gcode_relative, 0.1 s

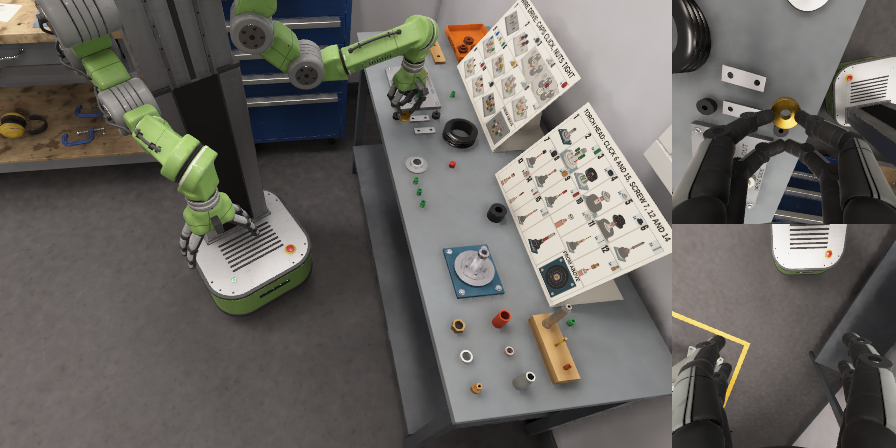R 430 -160 974, 0 0 -100, 0 100 0, 126, tips 18 -74 147, 18 74 147, -18 74 147, -18 -74 147. L 233 524 878, -3 1 -100, -22 -97 0, 21, tips 18 19 146, 18 -19 146, -18 -4 142, -18 7 143. Base. Camera 950 -231 1761, -45 32 -83, 56 83 2

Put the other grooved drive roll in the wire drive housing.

T2 G91 G1 X-10.5 Y10.2 Z5.3 A0.2 B0.0 C7.5 S6.2
